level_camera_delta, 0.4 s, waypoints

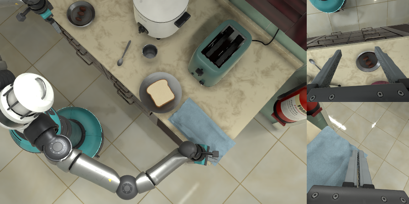R 283 1357 18, 62 77 -15, -22 -2 -98, 2. L -427 1199 587, 0 100 0, -69 0 72, 80. Camera 2188, 1 98 20, 100 -1 0

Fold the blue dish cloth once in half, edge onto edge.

R504500491500500500498 L500500500
